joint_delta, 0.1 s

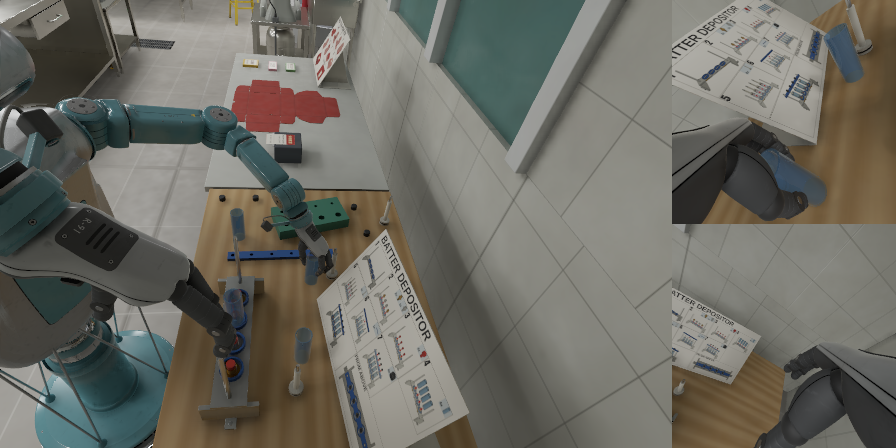R joints 121 31 -50 73 66 -114 32, 553 -250 543, 0 0 -100, 100 0 0, 96, tips 15 -12 123, 21 106 124, 4 106 125. L joints 83 45 -91 80 69 -40 18, 625 242 65, 0 0 -100, -91 41 0, 35, tips 15 -20 125, 24 -70 126, 6 -71 125. Torso joints 261. Base. Camera 707 -406 856, -4 73 -69, 98 16 11

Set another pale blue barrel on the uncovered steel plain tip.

L503502501504502495500486t500499499i500502499m500502500
